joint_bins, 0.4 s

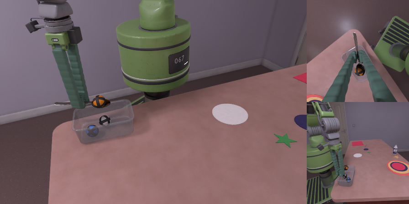R joints 75 30 114 -2 35 -109, 190 -491 118, -2 -1 -100, -57 82 0, 6. Torso joints 115. Camera 758 -718 480, -60 57 -57, 72 69 -6

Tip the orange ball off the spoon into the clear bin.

99 123 143 46 119 227 0 128
